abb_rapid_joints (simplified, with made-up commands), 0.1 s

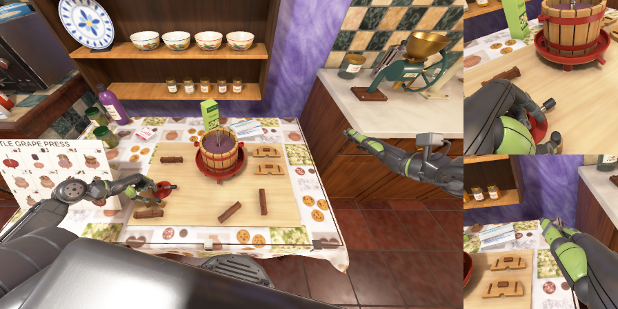R joints 67 83 -76 120 -99 30 -121, 459 -240 286, 7 67 -74, 99 -10 1, 28, tips 55 104 74, 26 141 100, 5 154 102, -18 145 97, -40 123 85. L joints -44 45 33 113 92 -53 -13, 288 372 104, -3 -50 -86, -100 7 -1, 16, tips 15 -25 125, 15 -68 125, 6 -43 74, -10 -40 66, -21 -39 59. Torso joints 447. Base. Camera 94 17 675, 61 14 -78, 22 -98 0
T_ROB_R: MoveAbsJ [67.0,82.8,-75.6,120.1,-99.4,30.2,-120.7], v10, fine, tool0;
T_ROB_R: g_MoveTo 28.4;
T_ROB_R: Set_thumb [55.1,104.1,74.3];
T_ROB_R: Set_index [26.4,141.1,100.1];
T_ROB_R: Set_middle [4.7,153.9,101.5];
T_ROB_R: Set_ring [-17.6,144.8,97.3];
T_ROB_R: Set_little [-39.7,122.9,85.0];
T_ROB_L: MoveAbsJ [-44.2,45.2,32.6,112.6,91.6,-52.8,-13.0], v10, fine, tool0;
T_ROB_L: g_MoveTo 16.1;
T_ROB_L: Set_thumb [15.4,-24.7,124.6];
T_ROB_L: Set_index [15.3,-68.2,125.4];
T_ROB_L: Set_middle [6.2,-43.5,74.4];
T_ROB_L: Set_ring [-9.8,-40.2,65.8];
T_ROB_L: Set_little [-21.2,-39.0,59.3];
Set_torso [447.1];
Set_base [0.0,0.0,0.0];

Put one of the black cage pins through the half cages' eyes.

T_ROB_R: Set_index [26.4,143.6,96.1];
T_ROB_R: Set_middle [4.8,153.8,101.5];
T_ROB_R: Set_ring [-17.9,143.9,97.9];
T_ROB_R: Set_little [-39.6,122.8,84.8];
T_ROB_L: MoveAbsJ [-44.2,45.0,32.3,112.6,91.4,-52.6,-13.1], v20, fine, tool0;
T_ROB_L: g_MoveTo 16.4;
T_ROB_L: Set_thumb [15.5,-24.4,124.6];
T_ROB_L: Set_index [15.0,-68.4,125.4];
T_ROB_L: Set_middle [6.1,-43.5,74.5];
T_ROB_L: Set_little [-21.1,-39.1,59.2];
